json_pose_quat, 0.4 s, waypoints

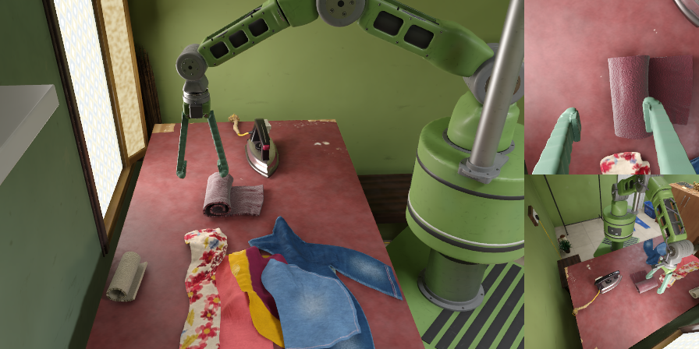R 655 441 898, 0 0 -100, -71 -71 0, 95. Camera -276 1202 1638, 57 -62 -54, -74 -67 -1
{"arm": {"position": [0.655, 0.441, 0.898], "rotation": [0.001, -0.924, 0.382, 0.001], "gripper": 0.095}}

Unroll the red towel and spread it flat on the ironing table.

{"arm": {"position": [0.555, 0.344, 0.920], "gripper": 0.055}}
